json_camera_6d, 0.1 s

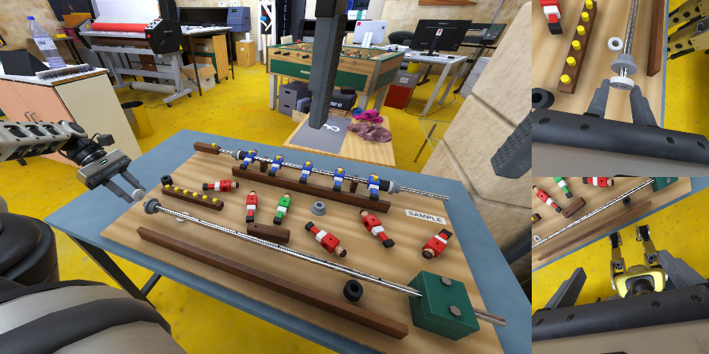R 96 -34 145, 0 78 63, 84 34 -42, 110. L -362 47 566, 65 72 25, -36 58 -73, 31. Base. Head 33 39. Camera 482, 0 -78 -63
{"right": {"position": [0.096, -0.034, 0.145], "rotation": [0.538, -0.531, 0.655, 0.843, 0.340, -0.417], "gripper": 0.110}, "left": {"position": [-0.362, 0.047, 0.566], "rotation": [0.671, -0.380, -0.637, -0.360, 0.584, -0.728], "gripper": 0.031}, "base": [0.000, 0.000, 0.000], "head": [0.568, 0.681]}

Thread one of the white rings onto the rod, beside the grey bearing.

{"right": {"position": [0.096, -0.034, 0.145], "rotation": [0.538, -0.531, 0.655, 0.843, 0.339, -0.417], "gripper": 0.110}, "left": {"position": [-0.368, 0.066, 0.582], "rotation": [0.661, -0.393, -0.639, -0.351, 0.591, -0.726], "gripper": 0.000}, "base": [0.000, 0.000, 0.000], "head": [0.569, 0.679]}
